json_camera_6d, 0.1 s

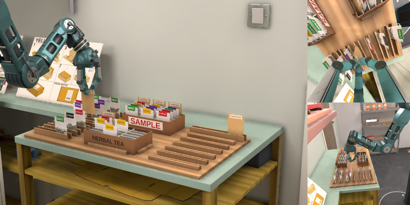R -244 -45 1899, 2 96 27, -100 2 0, 0, tips 0 -7 152, 9 5 152, -6 3 152. Base. Camera 614, -1 -96 -27
{"arm": {"position": [-0.244, -0.045, 1.899], "rotation": [0.009, 0.268, -0.963, -1.000, 0.018, -0.004], "gripper": 0.000, "thumb": [0.000, -0.007, 0.152], "index": [0.009, 0.005, 0.152], "middle": [-0.006, 0.003, 0.152]}, "base": [0.000, 0.000, 0.000]}

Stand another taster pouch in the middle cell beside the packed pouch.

{"arm": {"position": [-0.244, -0.079, 1.889], "rotation": [0.009, 0.265, -0.964, -1.000, 0.015, -0.005], "gripper": 0.000, "thumb": [0.000, 0.002, 0.147], "index": [-0.006, -0.002, 0.144], "middle": [0.008, -0.004, 0.143]}, "base": [0.000, 0.000, 0.000]}
